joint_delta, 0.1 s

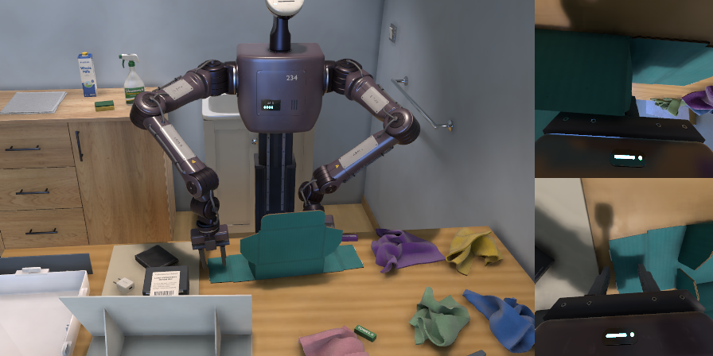R joints 87 42 -119 88 -55 3 132, 489 -226 26, -1 9 -100, -8 99 9, 50. L joints 77 29 -130 109 -15 -75 143, 478 103 39, 79 7 -61, -9 100 0, 3. Torso joints 819. Base. Camera 1869 -144 1067, -88 5 -48, 5 100 1

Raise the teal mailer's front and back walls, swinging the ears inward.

R489482497472509508475500 L499494494490503513501502 B500500500
